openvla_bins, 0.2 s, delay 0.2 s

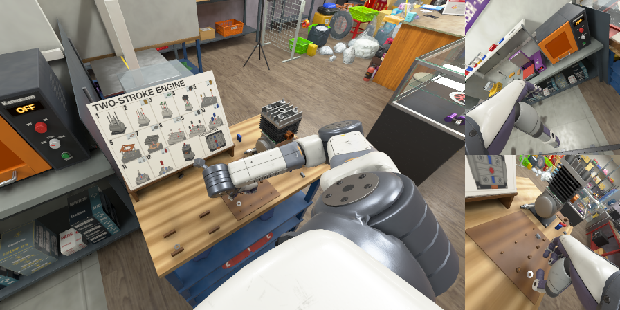R 27 131 729, 1 67 74, 67 -55 49, 15, tips 18 26 106, 17 68 107, 6 43 74, -10 40 66, -21 39 60. L -575 233 18, 0 68 73, 70 52 -49, 96, tips 15 12 123, 21 -106 124, 4 -106 125, -13 -107 122, -28 -104 102. Base. Head -44 47. Camera 687, 0 -68 -73

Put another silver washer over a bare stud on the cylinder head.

128 135 134 128 128 128 40 128 128 128 128 128 128 128 128 128 128 128 128 128 128 128 128 128 128 128 128 128 255 128 128 128 128 128 128 128 128 128 128 128 128 128 128 128 128 128 128 128 128
